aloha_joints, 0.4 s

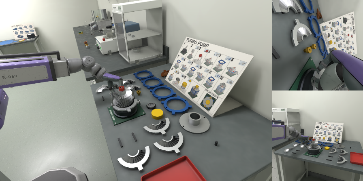R joints 1 79 38 -43 -51 20, 652 -118 65, -10 -52 -85, 98 -20 1, 0, tips 15 36 121, 16 62 122, 7 32 70, -8 29 64, -17 31 56. Torso joints 689. Base. Camera 401 -760 516, 41 73 -54, 83 -54 -11
[0.010, 1.384, 0.038, -0.752, -0.884, 0.340, 0.00, 0.015, 0.036, 0.121, 0.016, 0.062, 0.122, 0.007, 0.032, 0.070, -0.008, 0.029, 0.064, -0.017, 0.031, 0.056, 0.689, 0.000, 0.000, 0.000]

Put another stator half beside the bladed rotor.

[0.010, 1.385, 0.039, -0.752, -0.884, 0.340, 0.02, 0.015, 0.030, 0.121, 0.015, 0.066, 0.122, 0.007, 0.032, 0.070, -0.008, 0.029, 0.063, -0.016, 0.031, 0.057, 0.689, 0.000, 0.000, 0.000]
